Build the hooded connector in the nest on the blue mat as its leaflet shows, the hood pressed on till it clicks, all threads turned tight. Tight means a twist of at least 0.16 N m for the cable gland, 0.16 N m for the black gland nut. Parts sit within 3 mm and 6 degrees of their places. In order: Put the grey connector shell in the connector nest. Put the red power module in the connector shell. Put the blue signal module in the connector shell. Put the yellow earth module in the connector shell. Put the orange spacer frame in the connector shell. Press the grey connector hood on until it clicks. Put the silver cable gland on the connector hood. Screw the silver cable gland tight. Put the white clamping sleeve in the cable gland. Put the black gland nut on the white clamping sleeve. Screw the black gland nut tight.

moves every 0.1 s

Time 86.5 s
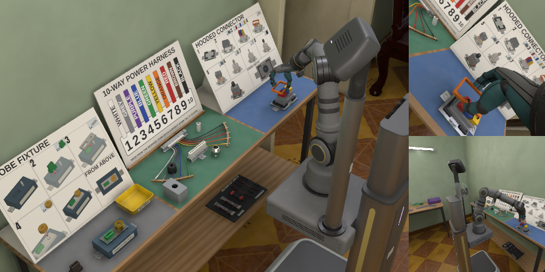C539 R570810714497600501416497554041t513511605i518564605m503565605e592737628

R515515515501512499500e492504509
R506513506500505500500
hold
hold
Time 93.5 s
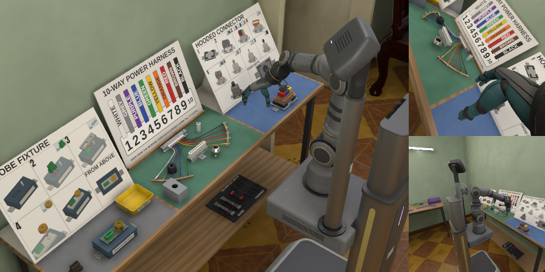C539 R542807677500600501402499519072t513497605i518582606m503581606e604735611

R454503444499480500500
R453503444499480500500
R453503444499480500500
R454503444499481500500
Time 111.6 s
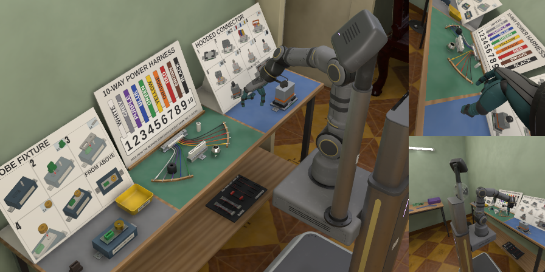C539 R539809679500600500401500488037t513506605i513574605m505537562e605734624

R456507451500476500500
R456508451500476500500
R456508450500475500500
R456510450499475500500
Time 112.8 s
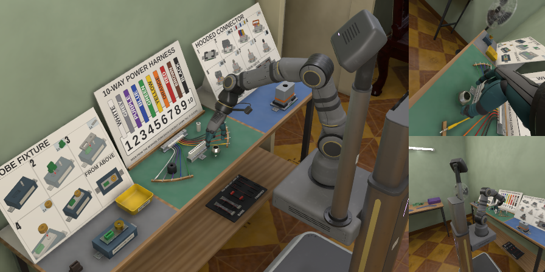C539 R506820641500600500427500431038t513504605i513575605m505537562e584738628

hold
hold
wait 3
R500506500500501500500t500503500i500496500
R500512500500503500500t500505500i500494500
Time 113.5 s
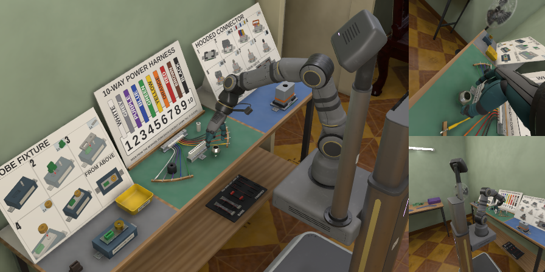C539 R506821641500600500427500432036t513506605i513573605m505537562e584738628

R500518500i500494500
R500519501t500504500i500494500
R500517501500501500500t500503500i500495500
R500513501t500503500i500495500
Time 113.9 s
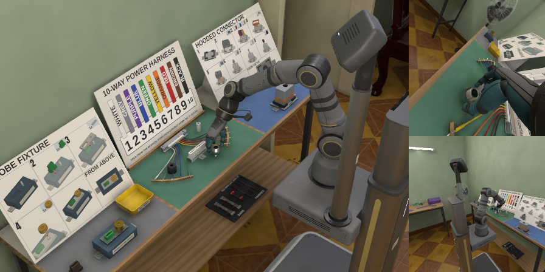C539 R506827641500600500425500434028t513510605i513566605m505537562e582739629

R501507501t500504500i500495500
Rt500504500i500496500
Rt500504500i500496500
R500500500t500504500i500496500
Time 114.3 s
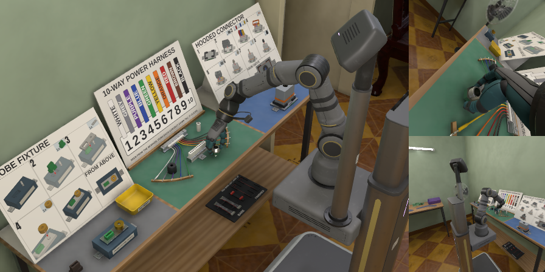C539 R506829641500600500425500434022t513514605i513561605m505537562e581739629

Rt500505500i500496500
Rt500505500i500496500
Rt500505500i500496500
Rt500503499i500498499
Rt500508498i500492498m500500498
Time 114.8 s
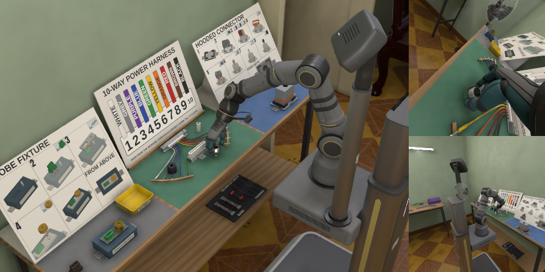C539 R506829641500600500425500434016t513518605i513558605m505537562e581739629

Rt501514496i502486496m500500497
Rt501516496i502485496
Rt501516496i502484496m500500497
hold
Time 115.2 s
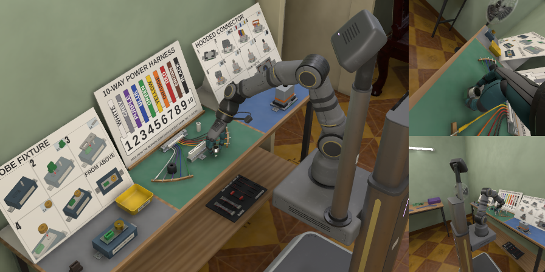C539 R506829641500600500425500434015t513520604i513557605m505537559e581739629

Rm500500497
hold
R501493502
R502482502m500500498
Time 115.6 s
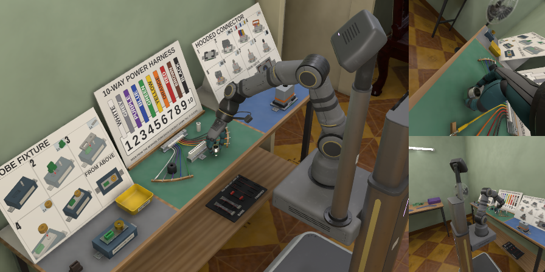C539 R506828641500600500425500434015t513519604i513557605m505537556e582739629

R509470510
R520462523
R533462538m500500498
R542466547499499499500
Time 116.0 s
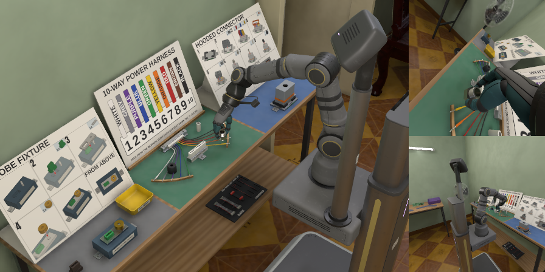C539 R514815650499600500425500434015t513519604i513557605m505537554e589737628

R547473552
R549479554m500501499
R550483555500499500500
R551485556
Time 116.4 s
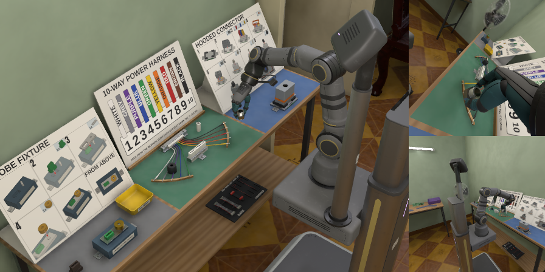C539 R531808669499600500426499433015t513519604i513557605m505538553e594736630

R551487556
R551489557500499499500
R551491557e488509525
R551493557500499499500
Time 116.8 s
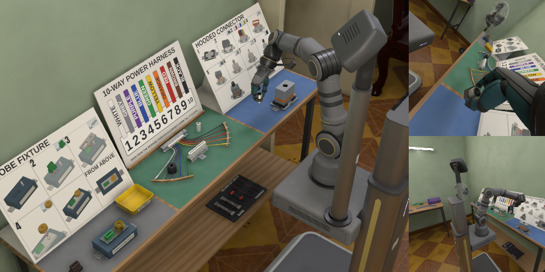C539 R549804689500600500426500432015t513519604i513557605m505538553e592738637

R551495556
R551496556500499499500
R549499554
R545502550500499500500
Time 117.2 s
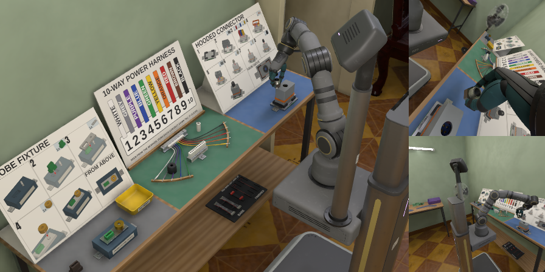C539 R566802709500600499427500432015t513520604i513557605m505538553e588744650

R536507539501499500500
R524513525
R512513512
R504509505
